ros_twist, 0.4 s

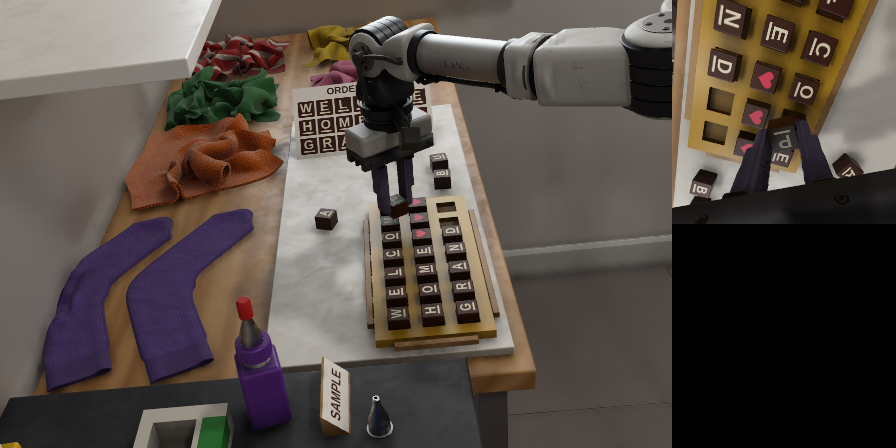R 694 175 73, 1 1 -100, 73 68 1, 25. Camera 485 1137 671, 25 -81 -54, -97 -22 -12

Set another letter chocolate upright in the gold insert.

twist: {linear: {x: -0.128, y: -0.030, z: -0.011}, angular: {x: 0.00, y: 0.00, z: 1.84}}
gripper: {position: 0.023}
